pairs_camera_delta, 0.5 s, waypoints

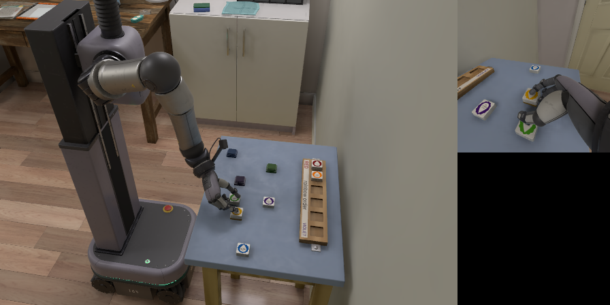R 19 142 1111, 76 54 35, -18 70 -70, 25, tips 12 13 104, 17 63 105, 6 37 62, -8 34 55. Base. Camera 851, -1 -76 -64

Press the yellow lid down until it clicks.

position x=+2 y=-8 z=-7 rotation rx=+1.4 ry=-0.8 rz=+0.7 grip=+2 thumb thumb_x=+0 thumb_y=+0 thumb_z=+0 index index_x=-7 index_y=+4 index_z=+1 middle middle_x=+0 middle_y=+0 middle_z=-1 ring ring_x=+0 ring_y=+0 ring_z=+0 | base forward=+0 left=+0 turn_left=+0.0
